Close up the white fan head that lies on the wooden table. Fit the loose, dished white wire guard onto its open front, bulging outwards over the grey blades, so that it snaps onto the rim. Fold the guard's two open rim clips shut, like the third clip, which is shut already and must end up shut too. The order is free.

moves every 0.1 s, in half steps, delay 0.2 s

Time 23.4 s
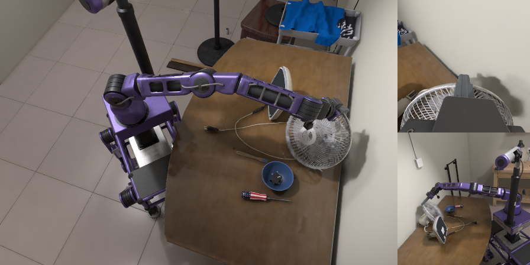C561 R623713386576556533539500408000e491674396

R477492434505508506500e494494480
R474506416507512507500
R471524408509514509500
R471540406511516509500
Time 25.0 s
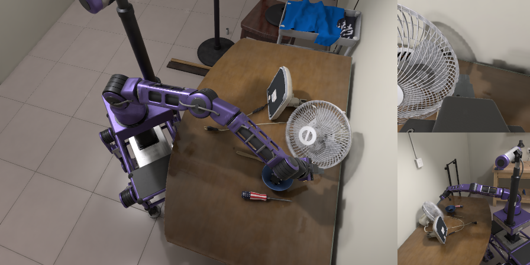C561 R603754339572567519498529404000e490688379

R513520507
R513512507500500502500
R513510505
R513506507
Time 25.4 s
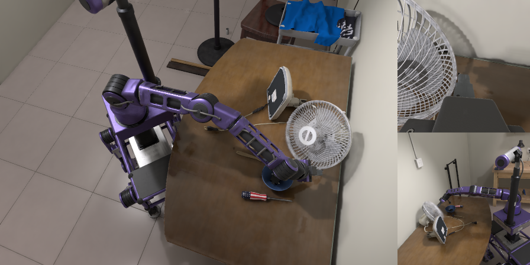C561 R606760341572568518496529405000e491694377

R511506509
R509504509
R507502509
R505502510
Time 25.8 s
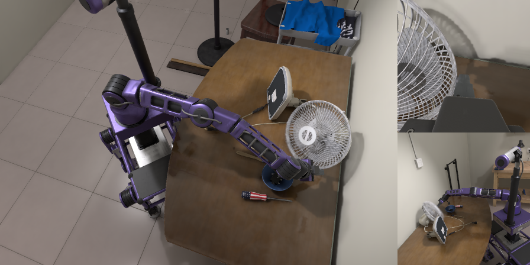C561 R608762342571568518495529404000e490697376

hold
hold
R490492497
R475484486502500500510
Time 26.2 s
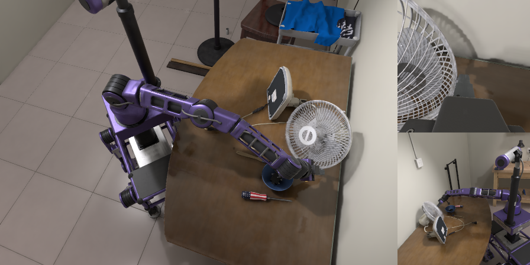C561 R608762342571568517495529404000e490697376

R457472476500500500508e500436518
R446464479498498500518e501426526
R443452498494492501500
R445446515490486501520
